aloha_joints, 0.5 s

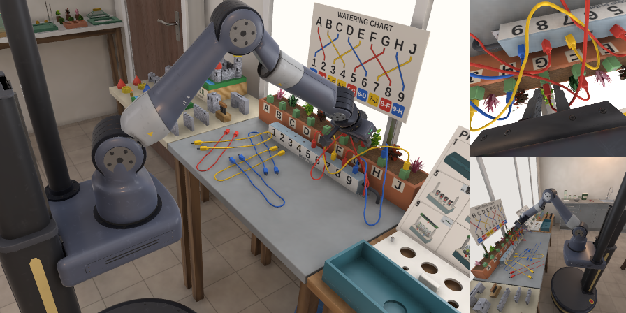R joints 18 52 69 46 24 -62, 728 -143 955, 68 9 -72, -14 99 0, 26. Torso joints 518. Base. Camera -159 -787 1532, 48 70 -53, 83 -55 1
[0.308, 0.913, 1.212, 0.802, 0.426, -1.088, 0.23, 0.518, 0.000, 0.000, 0.000]

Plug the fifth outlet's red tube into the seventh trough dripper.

[0.317, 0.868, 1.255, 0.804, 0.432, -1.095, 0.23, 0.518, 0.000, 0.000, 0.000]
